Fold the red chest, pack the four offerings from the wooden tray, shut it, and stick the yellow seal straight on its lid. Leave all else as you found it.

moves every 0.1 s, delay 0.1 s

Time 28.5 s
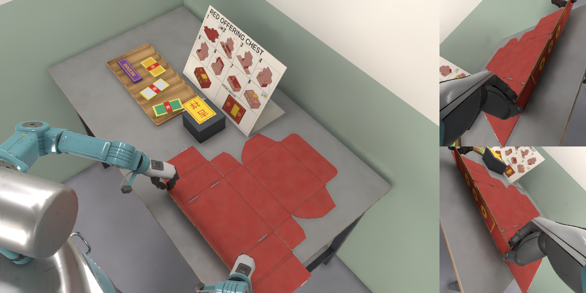C556 R515778329500600500540500592005t515535625i521555626m504555625e497745236 L458778402500600501402500482005t515466625i521445626m504447625e364733417

R504495510500480500500t501512496i500493497m500499499 L511495501499520500500t502479492i499510495m500503497
R504496510500481500500t502520493i499489496m500497497 L511496501500520500500t502479492i499512495m500504498
R503496511500481500500t502522492i499487495m500496497 L511496499500520500500i499513494
R502496511500480500500t502519493 L511496499500520500500t502484494i499514494m500503499
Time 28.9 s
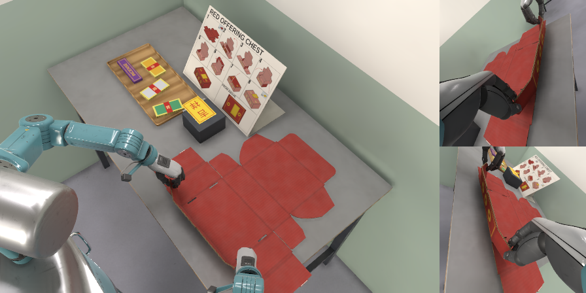C556 R517776333500600500512500599000t515537624i521554625m504552624e503741240 L462776402500600500401500511000t515461623i521445626m504449623e368730420

R500496512500480500500i499486494 L512496497500520500500i499514494
R499497513500480500500 L512496496500520500500
R499497513500480500500m501497499 L512497495500520500500
R498497512500480500500 L512497495500520500500
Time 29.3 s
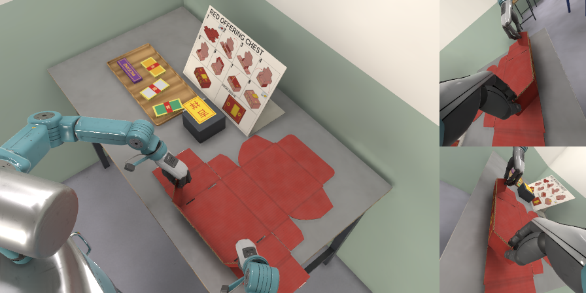C556 R517775338500600500483500599000t514539624i521553625m504551623e507739247 L467774401500600501408500539000t515461623i520446625m504449624e375728421

R497497512500481500500 L511497494500520500500
R496498512500481500500 L510498493500520500500
R495499512500480500500 L510499492500520500500e524496498
R494499512500480500500t504517493i500489495m500495497 L510499490500520500500i500512495m501504498
